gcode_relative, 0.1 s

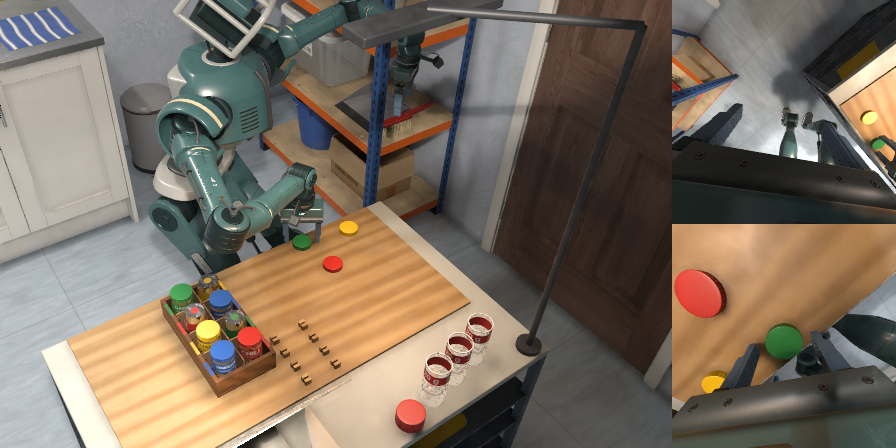R 318 -164 34, 1 0 -100, -93 -37 -1, 72. L 461 264 252, 0 0 -100, 0 -100 0, 110. Base. Camera 813 -1416 1292, -23 71 -67, 94 33 4

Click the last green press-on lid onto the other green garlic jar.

T1 G91 G1 X0.1 Y0.4 Z-3.3 A0.0 B0.0 C0.0 S40.0
